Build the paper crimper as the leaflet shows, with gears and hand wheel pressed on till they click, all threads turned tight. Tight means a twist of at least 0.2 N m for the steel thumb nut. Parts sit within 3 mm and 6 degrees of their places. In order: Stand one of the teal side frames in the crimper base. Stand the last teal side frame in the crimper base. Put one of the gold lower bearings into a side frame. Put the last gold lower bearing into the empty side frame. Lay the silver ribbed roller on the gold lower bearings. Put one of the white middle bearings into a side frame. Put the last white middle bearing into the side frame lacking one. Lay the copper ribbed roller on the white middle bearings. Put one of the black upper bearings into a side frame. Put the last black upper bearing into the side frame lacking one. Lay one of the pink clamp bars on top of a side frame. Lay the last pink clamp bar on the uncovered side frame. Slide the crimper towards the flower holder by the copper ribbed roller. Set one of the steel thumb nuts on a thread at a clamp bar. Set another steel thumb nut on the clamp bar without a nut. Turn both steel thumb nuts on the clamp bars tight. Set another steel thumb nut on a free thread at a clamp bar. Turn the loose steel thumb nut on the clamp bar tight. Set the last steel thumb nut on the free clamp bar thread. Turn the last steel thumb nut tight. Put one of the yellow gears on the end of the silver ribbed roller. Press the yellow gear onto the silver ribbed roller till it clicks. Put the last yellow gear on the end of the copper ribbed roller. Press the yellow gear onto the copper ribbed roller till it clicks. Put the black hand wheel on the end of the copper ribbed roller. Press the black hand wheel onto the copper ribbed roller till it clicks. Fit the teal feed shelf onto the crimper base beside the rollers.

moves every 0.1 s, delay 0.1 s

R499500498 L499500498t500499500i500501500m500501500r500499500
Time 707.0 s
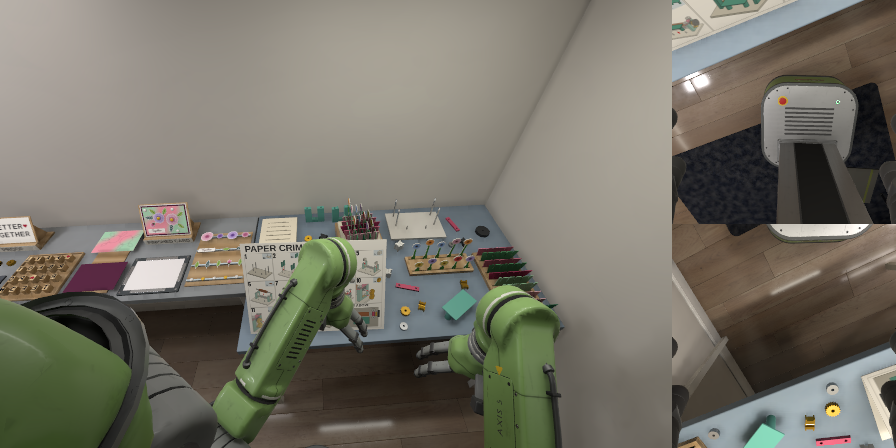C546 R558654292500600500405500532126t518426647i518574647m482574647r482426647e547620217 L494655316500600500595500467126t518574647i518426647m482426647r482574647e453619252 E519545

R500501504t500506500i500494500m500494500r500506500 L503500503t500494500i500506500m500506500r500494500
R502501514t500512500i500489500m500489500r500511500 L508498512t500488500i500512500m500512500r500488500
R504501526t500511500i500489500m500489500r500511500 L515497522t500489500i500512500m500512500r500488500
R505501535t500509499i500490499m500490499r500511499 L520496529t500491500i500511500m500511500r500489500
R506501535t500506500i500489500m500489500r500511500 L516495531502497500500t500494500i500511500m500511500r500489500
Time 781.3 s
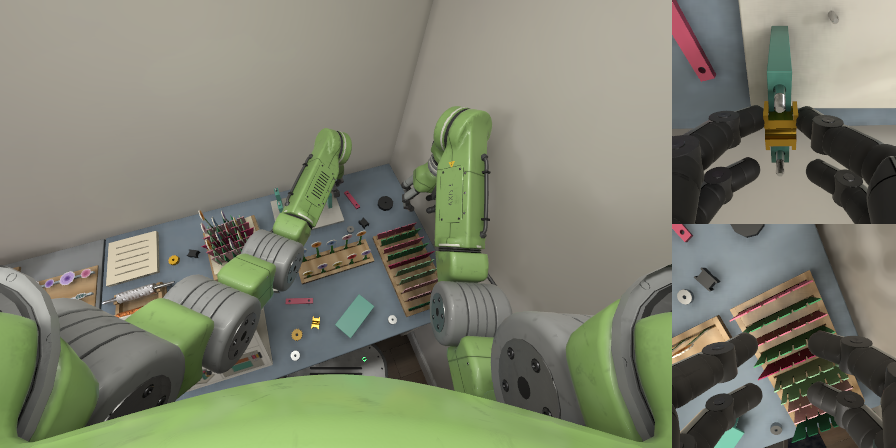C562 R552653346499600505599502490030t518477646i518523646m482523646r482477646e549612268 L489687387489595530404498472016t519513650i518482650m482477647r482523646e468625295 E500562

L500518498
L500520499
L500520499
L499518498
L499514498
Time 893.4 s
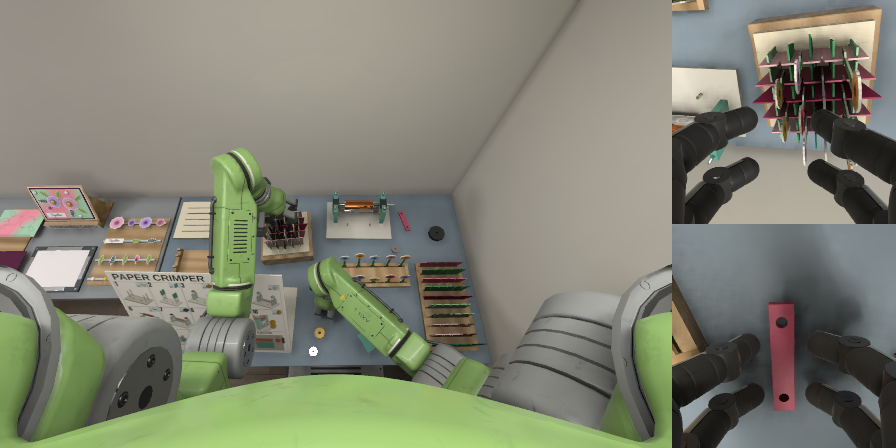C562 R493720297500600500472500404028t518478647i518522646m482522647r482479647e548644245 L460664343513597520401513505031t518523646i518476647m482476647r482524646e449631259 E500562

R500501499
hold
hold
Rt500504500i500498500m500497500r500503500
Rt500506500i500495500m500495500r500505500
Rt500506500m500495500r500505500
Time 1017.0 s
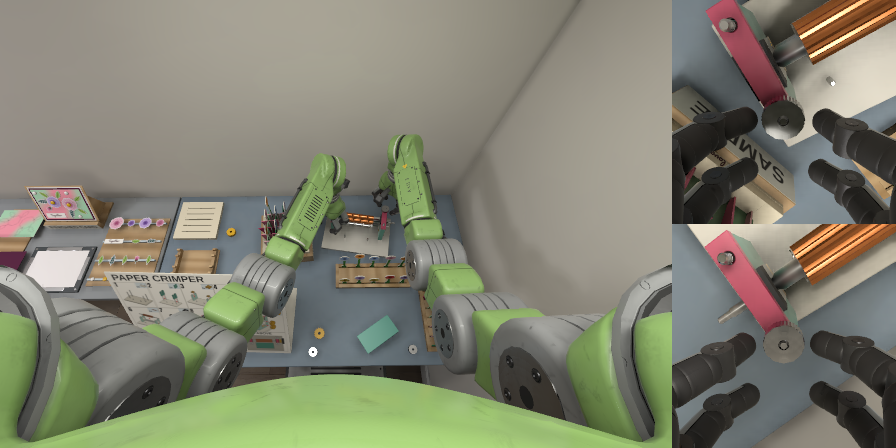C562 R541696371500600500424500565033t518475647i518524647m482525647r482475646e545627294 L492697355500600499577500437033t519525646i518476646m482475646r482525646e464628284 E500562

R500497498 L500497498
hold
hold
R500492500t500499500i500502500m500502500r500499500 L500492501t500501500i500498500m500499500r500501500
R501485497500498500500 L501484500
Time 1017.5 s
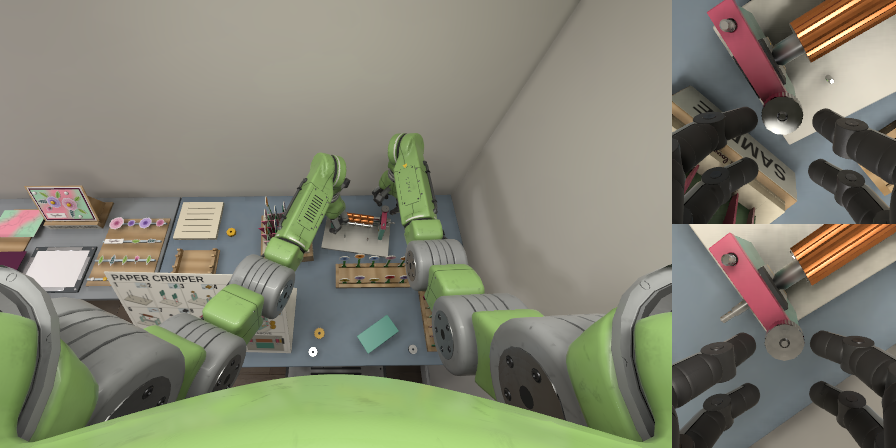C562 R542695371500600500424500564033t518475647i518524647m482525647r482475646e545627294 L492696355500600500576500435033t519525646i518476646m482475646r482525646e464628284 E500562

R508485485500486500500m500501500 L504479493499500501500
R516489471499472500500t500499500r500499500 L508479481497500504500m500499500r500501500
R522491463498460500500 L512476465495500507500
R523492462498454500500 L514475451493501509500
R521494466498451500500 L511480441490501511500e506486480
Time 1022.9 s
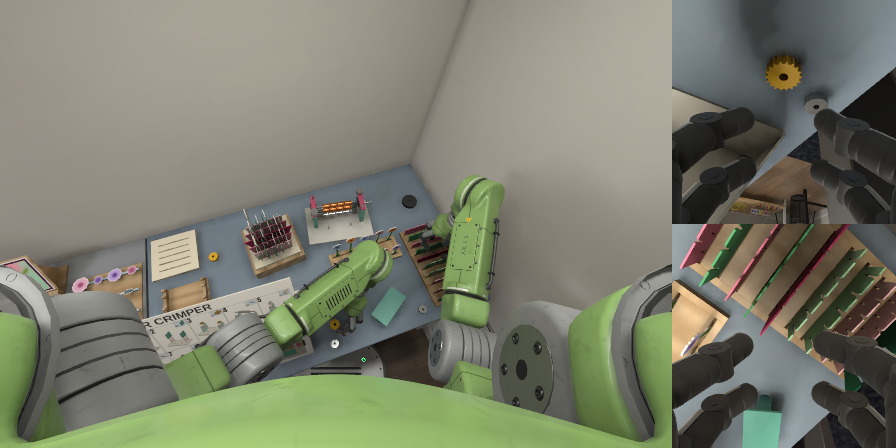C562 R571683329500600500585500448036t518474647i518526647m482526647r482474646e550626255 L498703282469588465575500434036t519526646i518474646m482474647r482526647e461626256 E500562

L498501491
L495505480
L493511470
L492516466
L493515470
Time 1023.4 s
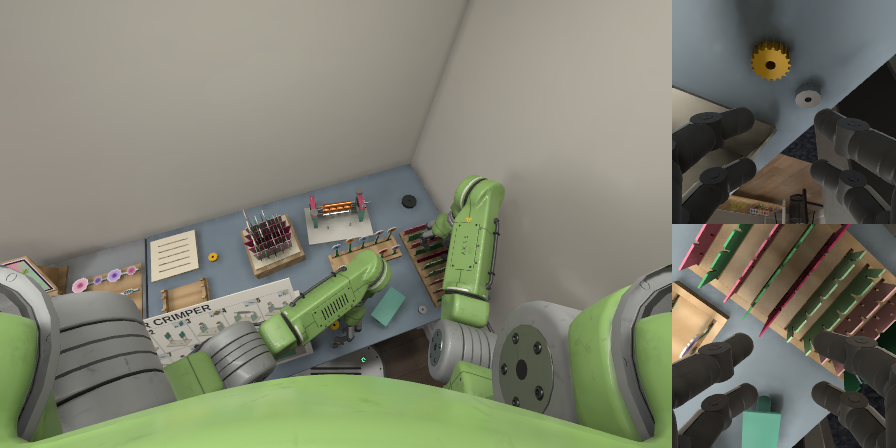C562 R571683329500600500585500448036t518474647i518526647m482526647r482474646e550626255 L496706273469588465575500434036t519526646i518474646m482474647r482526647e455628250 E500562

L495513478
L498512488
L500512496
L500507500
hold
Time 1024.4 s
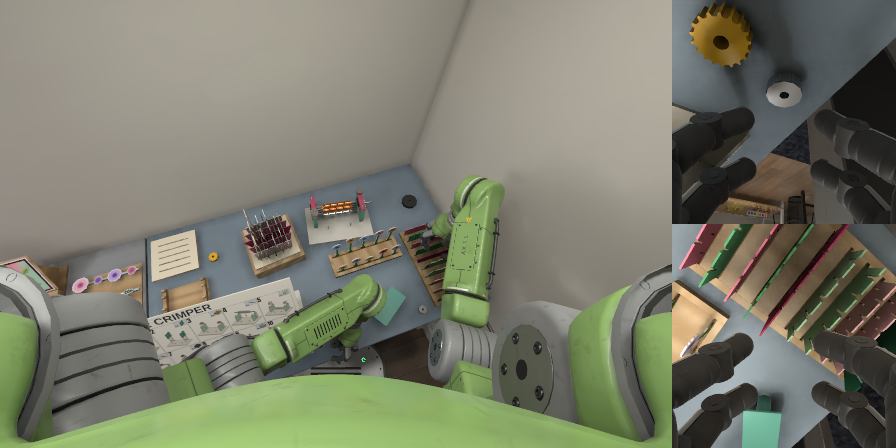C562 R571683329500600500585500448036t518474647i518526647m482526647r482474646e550626255 L495714265469588465575500434036t519526646i518474646m482474647r482526647e453631249 E500562

L499515498
L499512499
L499507499
hold
hold
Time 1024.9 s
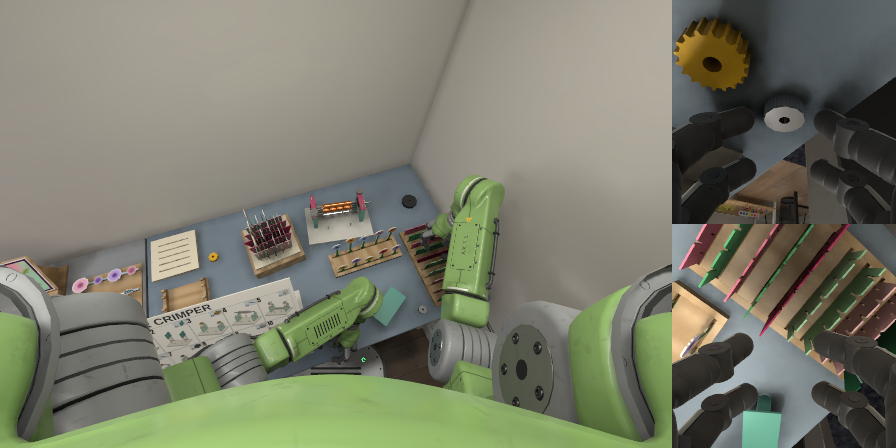C562 R571683329500600500585500448036t518474647i518526647m482526647r482474646e550626255 L494719265470588464577500437036t518525646i518474646m482474647r482526647e454633249 E500562

Lt500498500i500502500m500503500r500497500
L499500500t500496500i500504500m500505500r500495500
L499499500
Lt500496500m500505500r500495500
Lt500496500i500504500m500505500r500495500
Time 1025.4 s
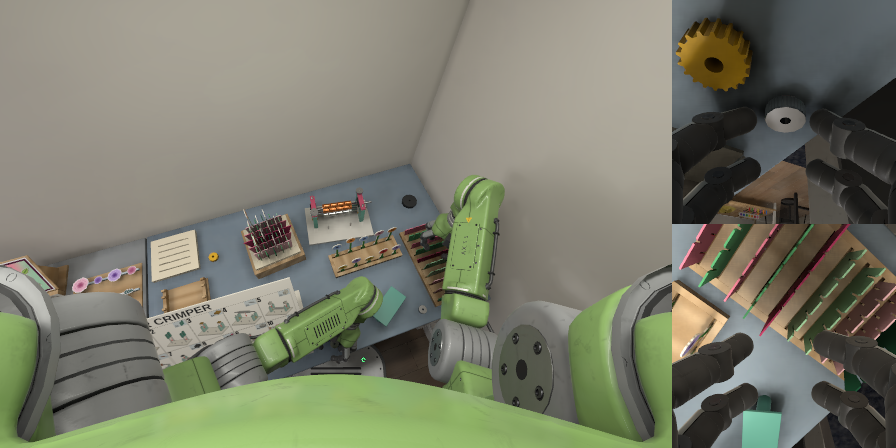C562 R571683329500600500585500448036t518474647i518526647m482526647r482474646e550626255 L494719265470588464577500437029t518522646i518477646m482478647r482522647e454633249 E500562

L500500499t500496500m500505500r500495500
Lt500496500i500504500m500505500r500495500
Lt500496500i500504500m500505500r500495500
Lt500498500m500505500r500495500
Lt500501500i500499500m500505500r500495500
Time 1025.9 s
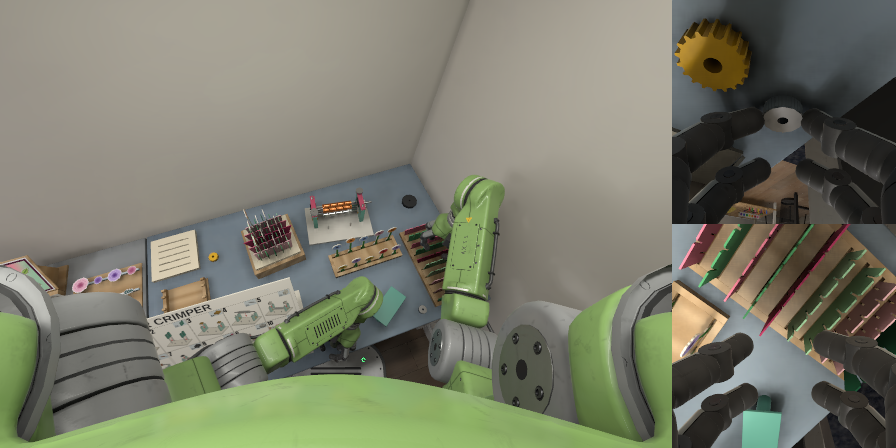C562 R571683329500600500585500448036t518474647i518526647m482526647r482474646e550626255 L494719265470588464577500437021t518517647i518480646m482485647r482515647e454633249 E500562

Lm500505500r500495500
Lm500505500r500495500
Lm500505500r500495500
Lm500505500r500495500
Lt500498500i500503500m500503499r500497499
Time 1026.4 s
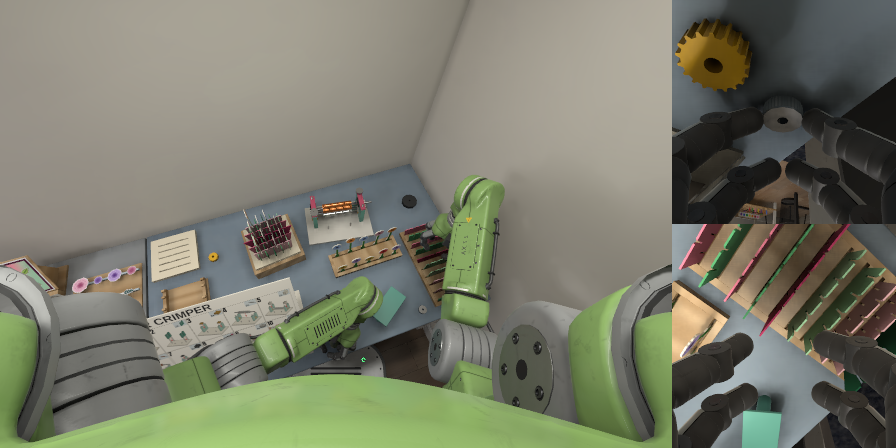C562 R571683329500600500585500448036t518474647i518526647m482526647r482474646e550626255 L494719265470588464577500437023t518518646i518479646m482492647r482508647e454633249 E500562

Lt500494498i500508498m500507496r500493496
hold
Lm500506497r500494497
Lt500496499
hold
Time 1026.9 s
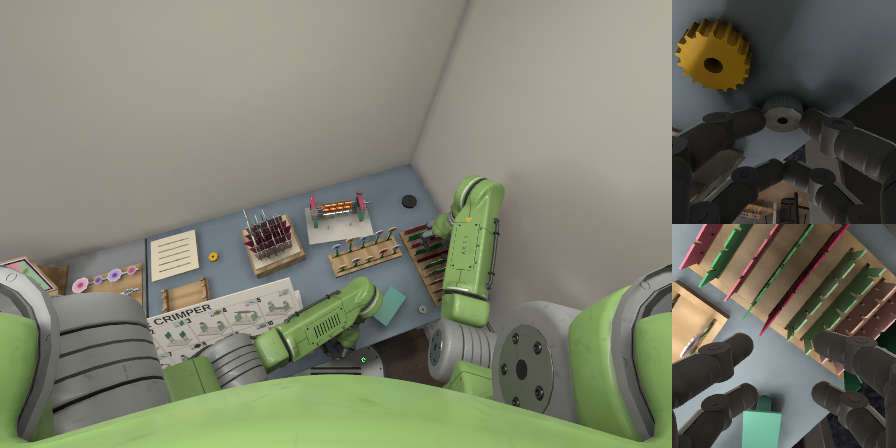C562 R571683329500600500585500448036t518474647i518526647m482526647r482474646e550626255 L494719265470588464577500437019t518516646i518481646m482494646r482506646e454633249 E500562

hold
R502498491494500500500 L499490499
R505498482486500500500 L500481500500499500500
R504501473475500500500 L503477505504493501500
R499506466466500500500 L507478512509484503500t500495498i500508498m500507497r500493497
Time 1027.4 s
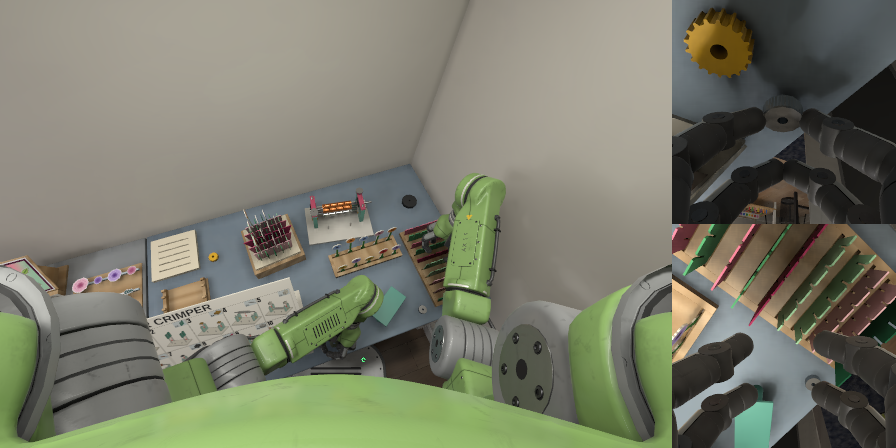C562 R572683325500600490585495448036t518474647i518526647m482526647r482474646e551624257 L494715265471588464578500437019t518517646i518481646m482494646r482506646e453632248 E500562

R488513464462500503500 L512478523514472504500t500496499i500506498m500506498r500494498
R477520462465501506500 L516477533518463504500t500494498i500508498m500507497r500493497
R475527458483502510500 L514475537520458503500i500509497m500509496r500491496
R479531455504504513500e493519455 L511475536520456502500t500492497i500511496m500510495r500490495e498499499
R489533454516505513500e494514463 L506475532518455501500t500491497i500512496m500511495r500488495e497501499
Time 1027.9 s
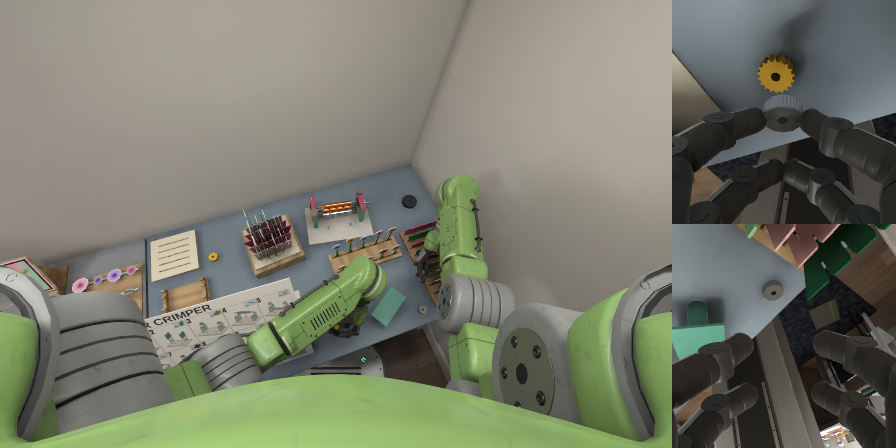C562 R564693301489581442587479455036t518474647i518526647m482526647r482474646e552620262 L501702280483596477599516496019t518516646i518481646m482494646r482506646e451630246 E500562

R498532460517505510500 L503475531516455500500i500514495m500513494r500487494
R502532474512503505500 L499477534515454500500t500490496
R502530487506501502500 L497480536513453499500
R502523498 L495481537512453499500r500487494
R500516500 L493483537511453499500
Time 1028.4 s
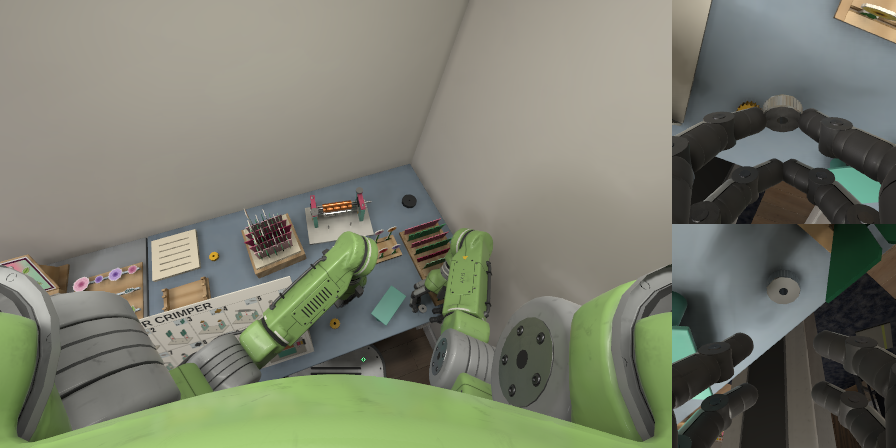C562 R563710289475588460585500448036t518474647i518526647m482526647r482474646e549624251 L503690301496600496567506574018t518516646i518481646m482494646r482505646e451632249 E500562

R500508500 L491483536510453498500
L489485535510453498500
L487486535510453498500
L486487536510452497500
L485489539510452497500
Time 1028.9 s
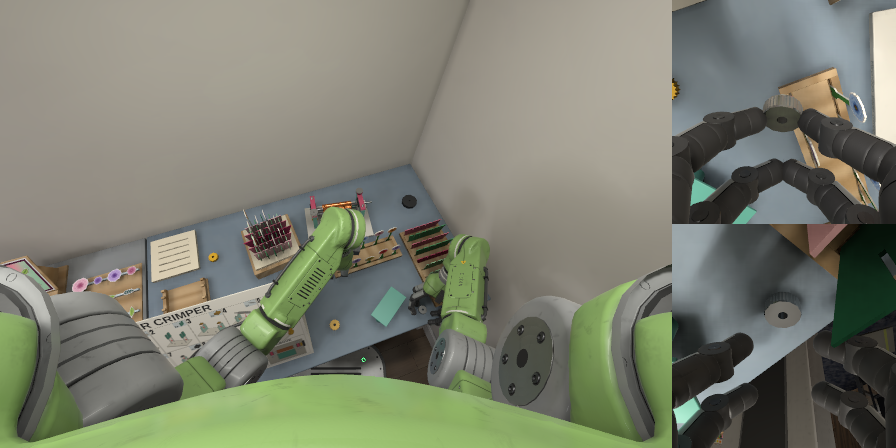C562 R563713288476588460586500448036t518474647i518526647m482526647r482474646e549625250 L498683318496599510495490599018t518515646i518482646m482494646r482505646e453633252 E500562

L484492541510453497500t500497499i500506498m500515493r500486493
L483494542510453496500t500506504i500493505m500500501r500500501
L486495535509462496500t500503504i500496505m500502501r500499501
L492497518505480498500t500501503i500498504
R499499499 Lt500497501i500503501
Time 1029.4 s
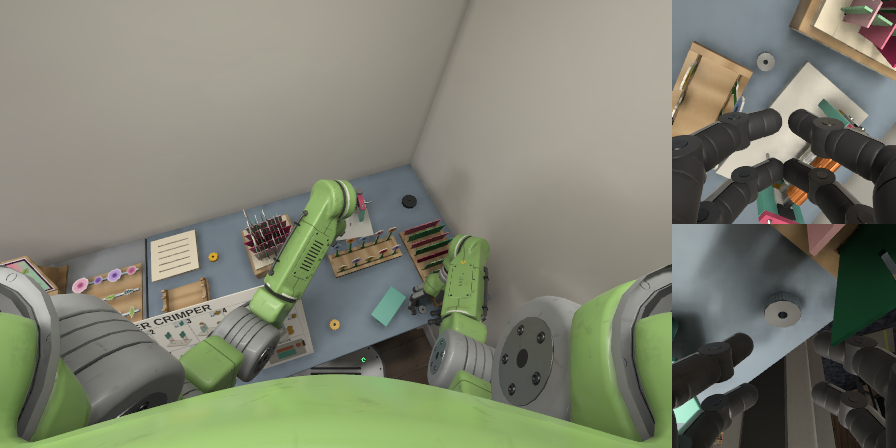C562 R563713288476588460586500448036t518474647i518526647m482526647r482474646e549625250 L489678340490597522421479558006t518511646i518489646m482493647r482507647e458635261 E500562

Lt500495500i500505500r500497499
Rt500502500i500499500m500499500r500501500 L499499498500500500500t500499500i500501500m500498499r500502499
R498492500498500502500t500507500i500493500m500493500r500506500 L497496501501495499500t500507500i500494500m500492499r500507499
R495483502495499505500t500512500i500488500m500488500r500512500 L493492505502489497500t500513500i500488500m500487499r500513499
R485475504491498508500t500511500i500488500m500489500r500512500 L488488508504481495500t500517500i500484500m500483500r500517500
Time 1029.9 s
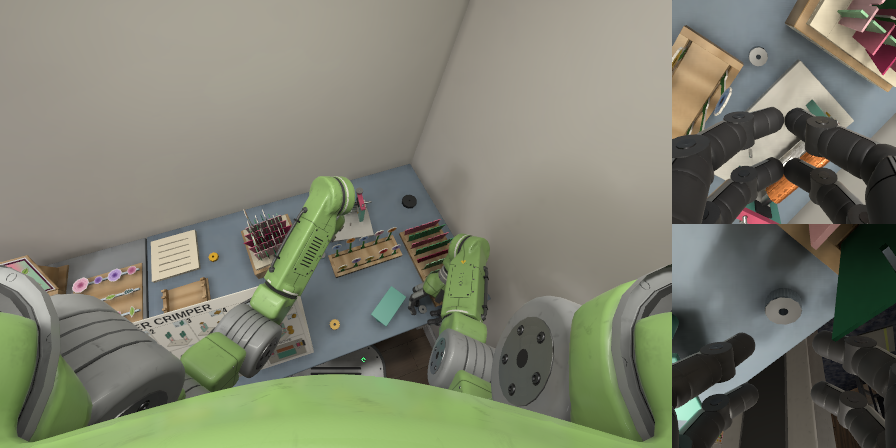C562 R563711289474587458586501448029t518478647i518523647m482523647r482477647e550624252 L488677341489597522417479552006t518511647i518489647m482490647r482510647e458635262 E500562

R471469504488498511500t500508497i500489496m500489496r500511496 L484485511506472493500i500487500m500486500
R458466505488496514500t500501500i500499500m500499500r500501500 L482484512507464491500
R449467506491494515500t500505498i500493498m500493498r500506498 L481484512507459490500
R443470507496491516500t500516493i500478490m500478490r500521490 L482485512506457489500
R441473508501489516500t500499501i500502501m500502501r500498501 L483485512504456488500
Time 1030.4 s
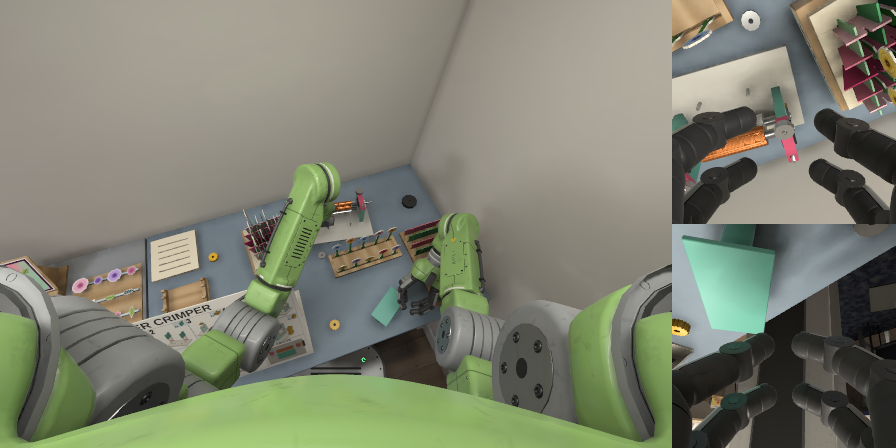C562 R543695291461571442588511455005t518489645i518511645m482511645r482489645e550617260 L480670347489596526401490494035t518526647i518474647m482474646r482526647e457635265 E500562

R440476510506488516500t500494503i500507503m500506503r500494503 L483484512502456488500
R439478513510486515500m500507503 L483482513499456489500
R440481517515483515500 L481480515497457490500
R440483520520480514500 L479477517495457491500
R441486524525477513500 L478475519494460493500e497472534
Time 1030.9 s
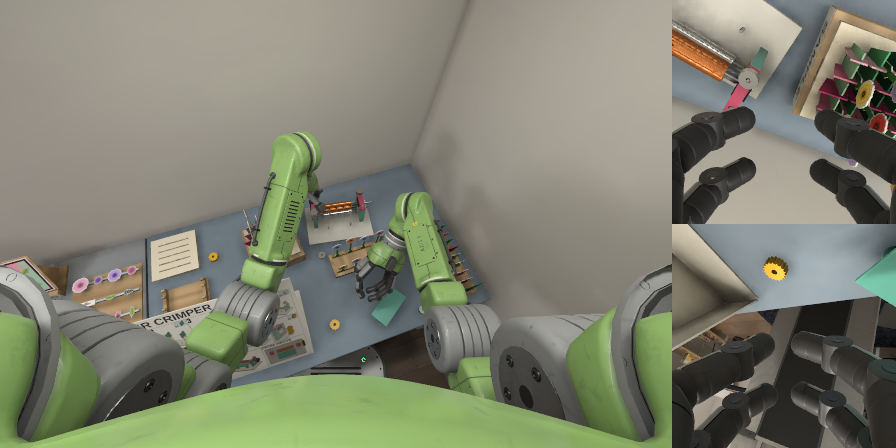C562 R512683299460571442591540485010t518487647i518513646m482512646r482487646e545618261 L470661355490598517436507423036t518526647i518474647m482474646r482526647e457629278 E500562

R443489528530473512500 L477474519494463494500e495464532
R450494532532469510500 L478475516495469496500e494464527
R458498534533467507500 L481478513496476498500e494467522
R467504537533466504500 L486483509497483499500e495475517
R474510538532465501500 L491489505498488499500e497484511
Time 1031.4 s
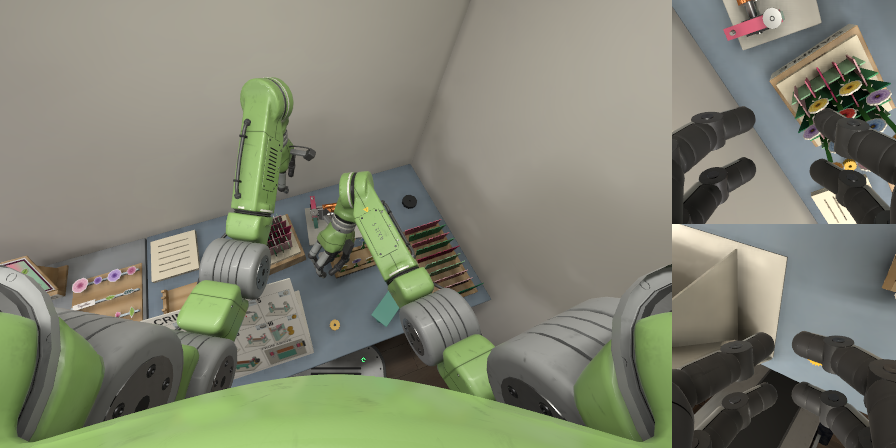C562 R488680313471588463575545548010t518487647i518513646m482513646r482487646e538619266 L460650363493600503486502401036t518526647i518474647m482474646r482526647e455615289 E500562

R483520539529464498500 L496494502499493500500
R491531540527464496500 L499498500
R498539533522470495500
R501543522515479496500
R502540511509488498500
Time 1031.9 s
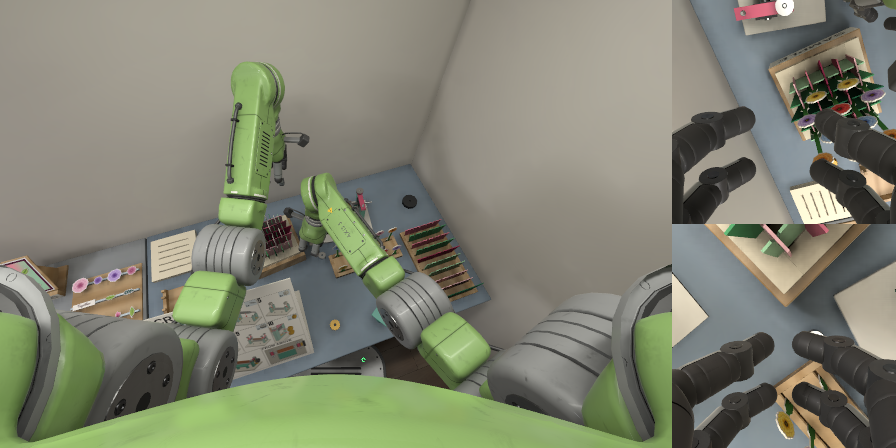C562 R481693334488599495529508595010t518487647i518513646m482513646r482487646e530621272 L458647364493600500498500400036t518526647i518474647m482474646r482526647e454610292 E500562

R502535504
R501526501
R501518499
R501510499
hold
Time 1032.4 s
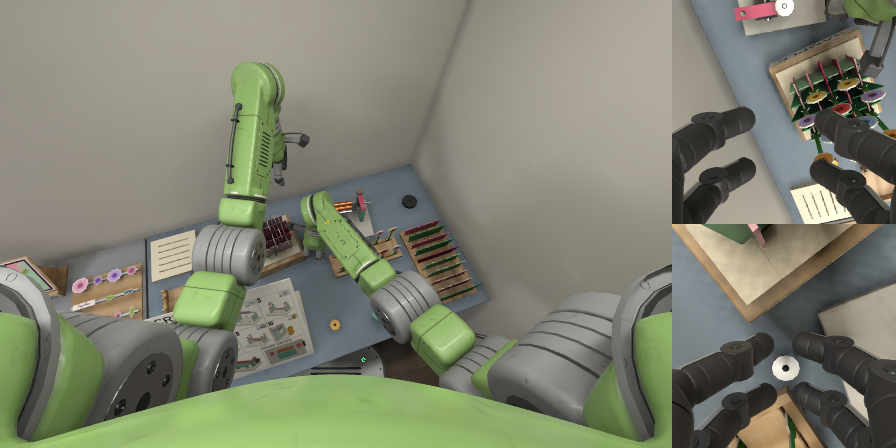C562 R481710337490599502519500598010t518487647i518513646m482513646r482487646e528626274 L458647364493600500498500400036t518526647i518474647m482474646r482526647e454610292 E500562

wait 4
L501499499
R501500499
hold
L501499498
hold
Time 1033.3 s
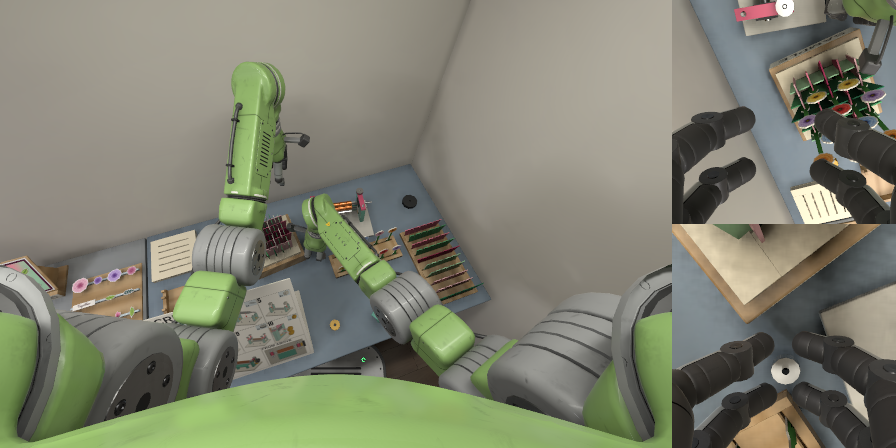C562 R482711337490599502519500598010t518487647i518513646m482513646r482487646e528626274 L458647364493600500498500400036t518526647i518474647m482474646r482526647e454610292 E500562

hold
R501504500
R501510500
R501514500
R501515499500499500500
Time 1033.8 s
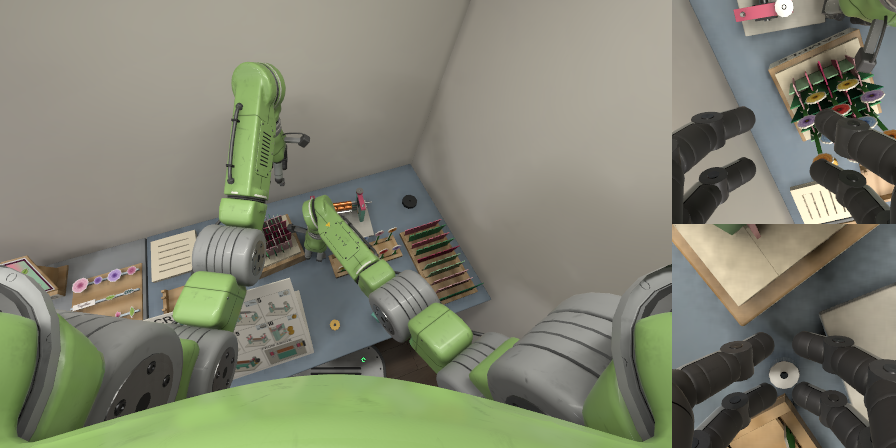C562 R482715338490599502518500598010t518487647i518513646m482513646r482487646e528627275 L458647364493600500498500400036t518526647i518474647m482474646r482526647e454610292 E500562

R501512499
R501509499
hold
R501502498
Rr500500501
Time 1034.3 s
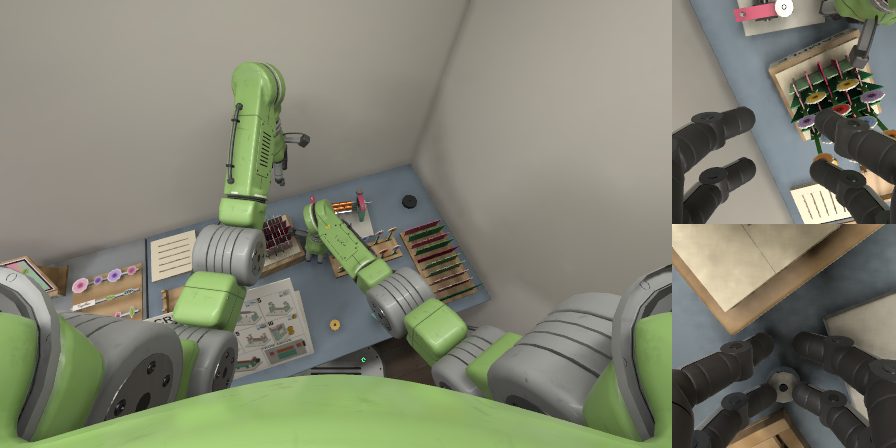C562 R482718338490599502518500598010t518487647i518513646m482513646r482487646e527627277 L458647364493600500498500400036t518526647i518474647m482474646r482526647e454610292 E500562

hold
hold
R501502495
R501502491r500499502
R501502486r500498502
R501502483r500496502
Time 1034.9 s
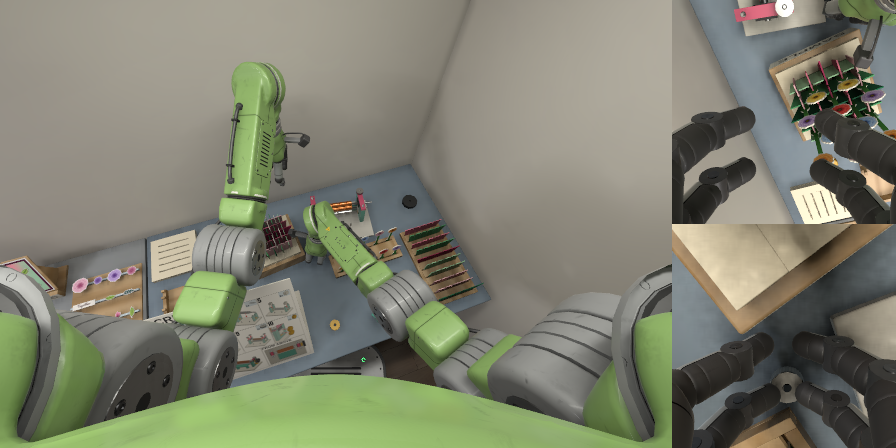C562 R482718335490599502518500598010t518487647i518513646m482515647r482490646e528628274 L458647364493600500498500400036t518526647i518474647m482474646r482526647e454610292 E500562

R501502482m500497499r500495502
R501502482r500494502
R500502484m500496499
R500502486m500496499r500493503
R501502490m500496499
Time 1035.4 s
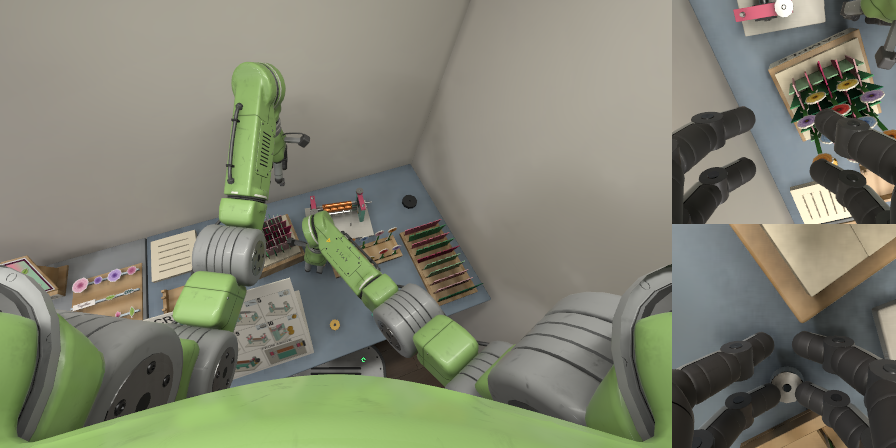C562 R481718329490599502518499598010t518487647i518513646m482514647r482489646e530629269 L458647364493600500498500400036t518526647i518474647m482474646r482526647e454610292 E500562

Rm500496499r500493503
R501498496m500496499
R501493496r500493502
R501488498
R500485499m500501500r500502499
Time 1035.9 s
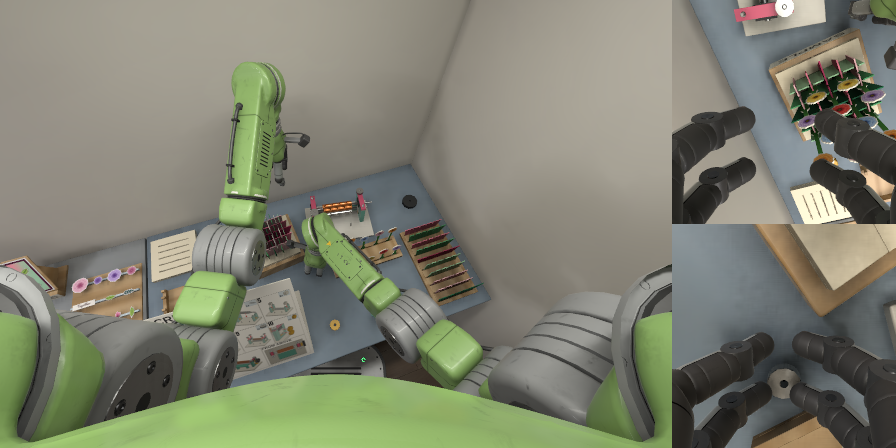C562 R482716327490599502518500598010t518487647i518513646m482511646r482483648e531629267 L458647364493600500498500400036t518526647i518474647m482474646r482526647e454610292 E500562

R500489499r500504498
Rm500502501
hold
Rr500501500
Rt500499500i500501500m500502500r500499500
R500492499500502500500t500494500i500507500m500507500r500494500e500495500 L500495504503500499500
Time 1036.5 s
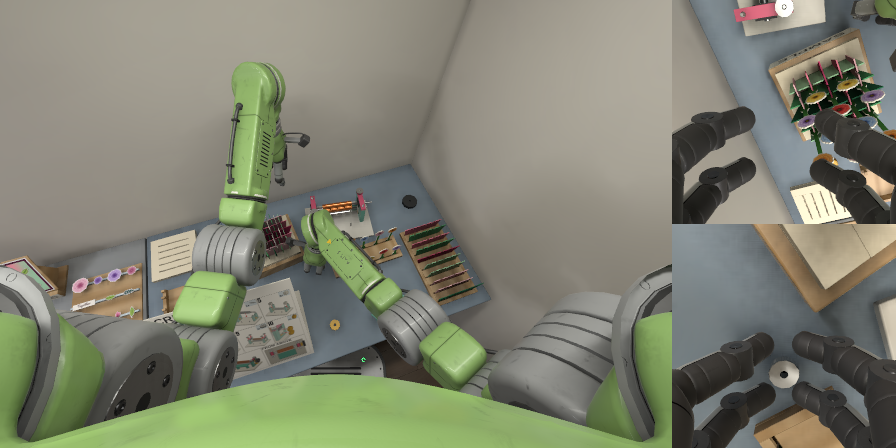C562 R481713327490599502518500598011t518487647i518513646m482513647r482486647e532628266 L458647364493600500498500400036t518526647i518474647m482474646r482526647e454610292 E500562

R499482499500505501500t500488500i500512500m500512500r500489500e501492499 L499489510506500497500e497498504
R494471499499516501500t500489500i500511500m500512500r500489500e500492498 L499486511503500495500e496488509
R488465499497529501500m500508500 L500488509496500495500e496478515
R485467499496540502500 L500491506495500497500e497480514
R487477499496546503500
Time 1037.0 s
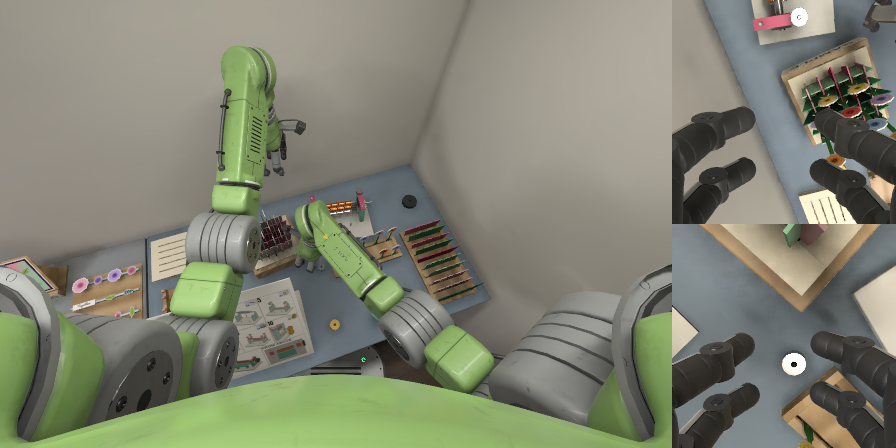C562 R478700327489599503547503588035t518474647i518525647m482525647r482475647e532625266 L458642370499600501498501400036t518526647i518474647m482474646r482526647e453606296 E500562

R492486498495549503500
R495489497495550503500 L500499498
R498491496495549502500
R502494496495549502500
R504495497494550503500
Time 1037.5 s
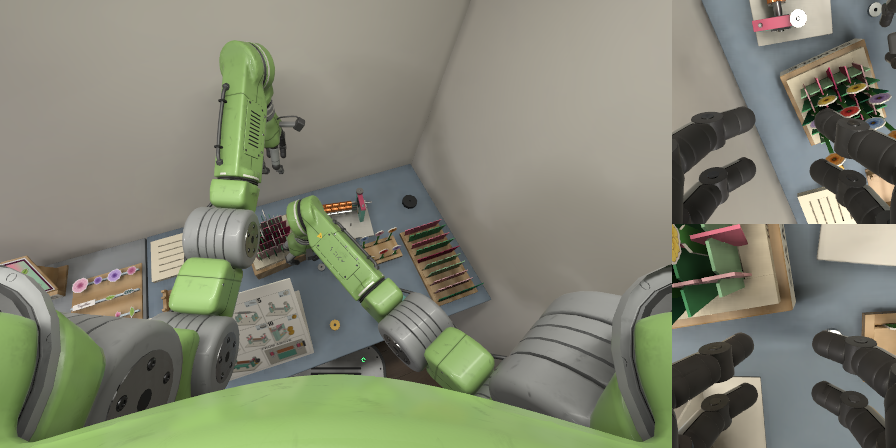C562 R475694326488599505598511519035t518474647i518526647m482526647r482474647e532626264 L458641370500600500498500400036t518526647i518474647m482474646r482526647e453603297 E500562

R506496498494550503500
R507498498494549502500
R508499498493549501500
R508500499493549501500
R508502500494550500500
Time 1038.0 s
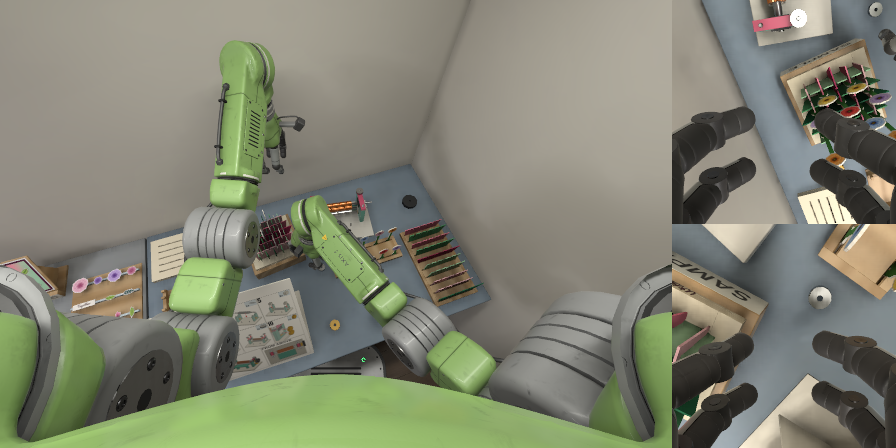C562 R478693326488599504568511427035t518474647i518526647m482526647r482474647e534628262 L458641370500600500498500400036t518526647i518474647m482474646r482526647e453603297 E500562

R508507501494550500500
R507512502494549500500
R506521503495546500500
R504531503496543499500
R502535502497533499500
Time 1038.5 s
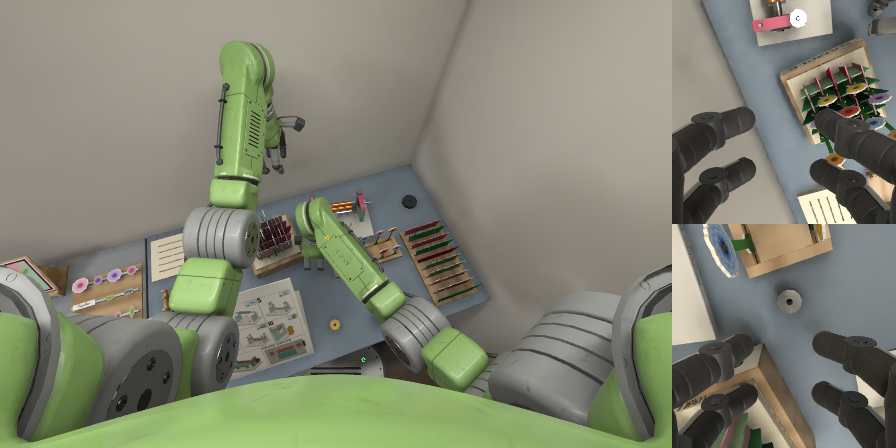C562 R481700327492600503496503400035t518474647i518526647m482526647r482474647e533631264 L458641370500600500498500400036t518526647i518474647m482474646r482526647e453603297 E500562

R500534501498522500500
R500528500499512500500
R501520499500506500500
R501510499
hold
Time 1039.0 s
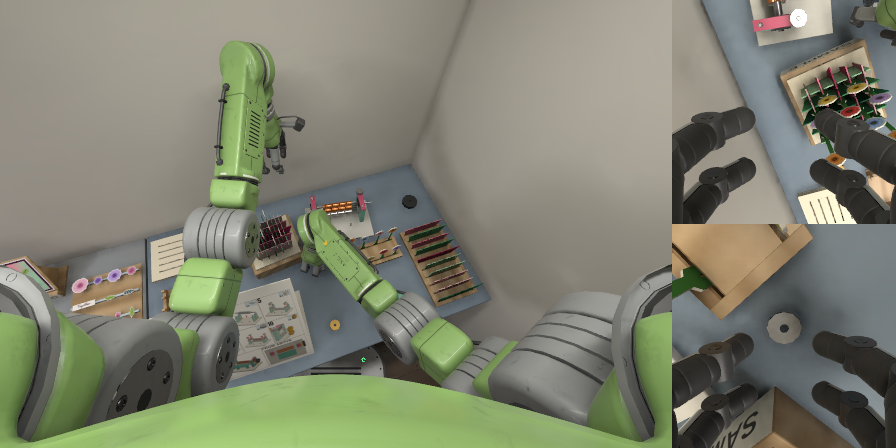C562 R482715328494600502466500406035t518474647i518526647m482526647r482474647e531634266 L458641370500600500498500400036t518526647i518474647m482474646r482526647e453603296 E500562

R500500499
hold
hold
R501504499
R501510499
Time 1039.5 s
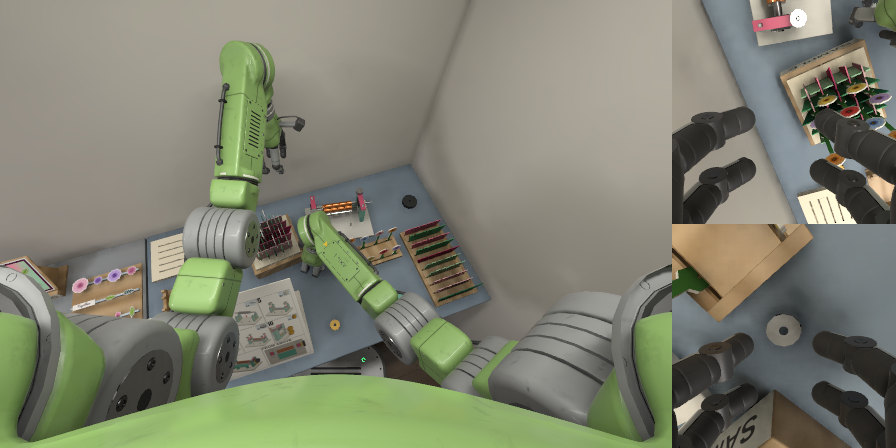C562 R481716328493600502466500406035t518474647i518526647m482526647r482474647e531634267 L458641370500600500498500400036t518526647i518474647m482474646r482526647e453603297 E500562

R501513498
R500511499
R500507499
hold
R501500499
